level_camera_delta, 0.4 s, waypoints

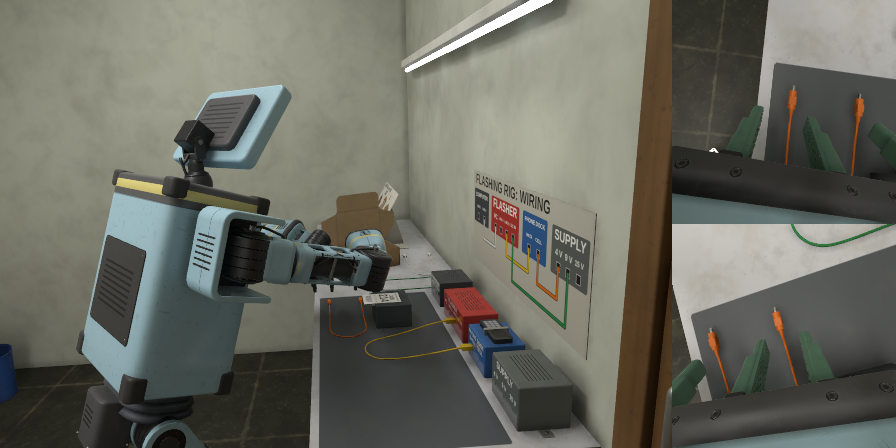R 57 574 1524, 1 88 47, 100 1 -5, 36. L -75 573 1524, 3 88 48, 100 0 -7, 47. Base. Camera 647, -1 23 97, 100 6 0

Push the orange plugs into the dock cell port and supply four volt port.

R498513510500500500497 L504513508500500500492 B500500500
